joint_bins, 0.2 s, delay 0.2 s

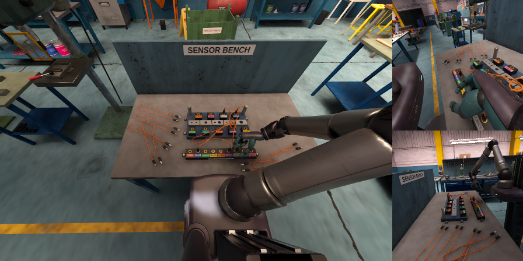R joints 73 35 38 120 19 72 -85, 264 -51 175, -57 41 -71, 58 81 0, 11, tips 15 29 124, 15 65 125, 7 43 74, -10 40 66, -21 39 59. Torso joints 751. Base. Head 0 57. Camera 11 152 764, 54 0 -84, 0 -100 0

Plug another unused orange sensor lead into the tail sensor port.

147 133 120 127 131 122 124 28 128 128 128 128 128 128 128 128 128 128 128 128 128 128 128 128 128 128 128 128 128
